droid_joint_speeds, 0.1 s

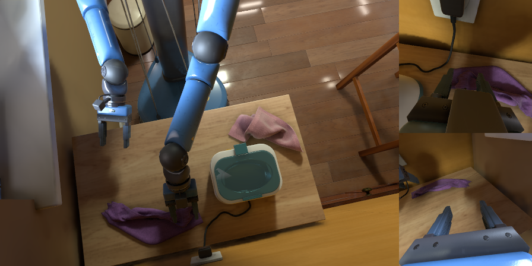R joints -10 -28 121 -39 -39 -135, 451 -242 269, 86 -25 -45, -28 -96 0, 65. L joints -29 34 57 -24 -51 36, 717 -62 257, 71 -3 -70, -4 -100 1, 55. Torso joints 833. Base. Camera 678 -6 1151, -23 4 -97, 20 98 0

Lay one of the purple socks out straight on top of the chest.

[-0.13, -0.24, 0.15, -0.18, 0.05, 0.19, 0.31, 0.00, 0.01, -0.02, 0.00, 0.01, 0.00, 0.41, 0.000, 0.000, 0.000, 0.00]
